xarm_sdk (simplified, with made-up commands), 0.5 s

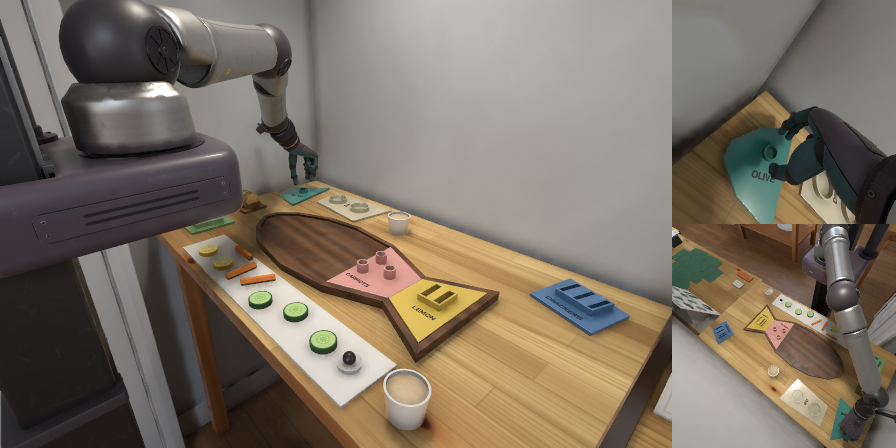R 627 488 58, 0 0 -100, 98 18 0, 47, tips 15 16 125, 24 78 125, 6 77 125, -10 40 66, -21 39 60. Base. Camera -48 -497 413, 58 70 -40, 76 -65 -2
arm.set_servo_cartesian([626.7, 488.4, 57.6, -179.9, 0.0, 100.3])
arm.set_gripper_position(412)
arm.move_thumb(15.1, 16.0, 124.7)
arm.move_index(24.3, 77.6, 125.2)
arm.move_middle(6.5, 77.5, 125.4)
arm.move_ring(-9.6, 40.3, 65.9)
arm.move_little(-21.5, 38.9, 59.7)
base.move(0.0, 0.0, 0.0)

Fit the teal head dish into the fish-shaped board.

arm.set_servo_cartesian([627.4, 487.3, 42.8, -179.9, 0.0, 100.3])
arm.set_gripper_position(409)
arm.move_index(24.2, 77.6, 125.2)
arm.move_middle(6.5, 77.6, 125.4)
arm.move_ring(-9.7, 39.7, 65.9)
arm.move_little(-20.9, 38.9, 59.3)
base.move(0.1, 0.0, 0.0)
